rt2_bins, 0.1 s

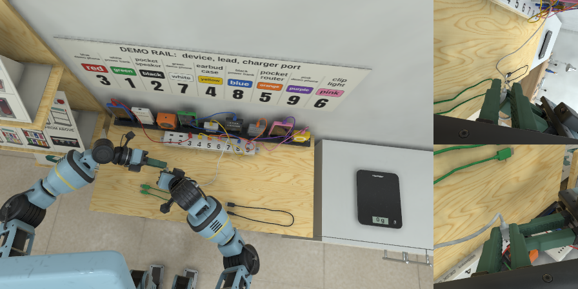R 522 -45 124, 41 48 -77, 1 84 54, 11. L 551 -20 124, -1 -86 -51, -1 -51 86, 14. Base. Camera 343 -249 1123, 30 4 -95, 12 -99 0

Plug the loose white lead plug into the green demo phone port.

0 128 128 128 128 128 128 254 128 137 133 128 128 128 222 128 128 128
